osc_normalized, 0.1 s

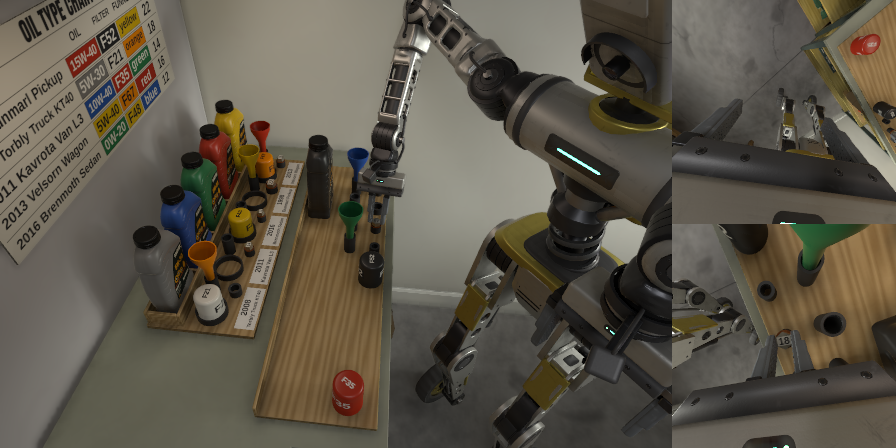R 191 -372 52, 23 25 -94, 70 -71 -2, 21. L 333 216 354, 0 0 -100, 0 -100 0, 110. Base. Camera 690 278 812, -36 -62 -69, -86 50 0

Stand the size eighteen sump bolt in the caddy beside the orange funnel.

[-0.003, -0.004, 0.003, -0.001, -0.007, 0.195, 1.00, 0.000, 0.000, 0.000, 0.000, 0.000, 0.000, -1.00, 0.000, 0.000, 0.000]
